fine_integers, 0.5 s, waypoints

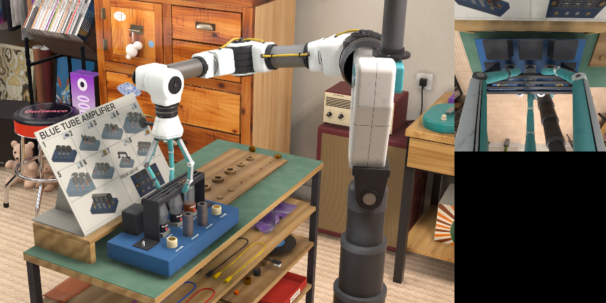R 529 -52 168, -3 1 -100, -80 -60 2, 58, tips 0 -31 199, 28 18 199, -37 22 200. Base. Camera 149 1747 992, 12 -92 -37, -99 -13 1
52907,-5183,16848,28089,-13938,-396,5836,0,-3059,19907,2790,1786,19895,-3701,2193,20042,0,0,0

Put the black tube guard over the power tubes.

52923,-5217,16668,28090,-13941,-408,8939,0,-4865,19928,4226,2586,19918,-4995,2943,20040,9,3,0
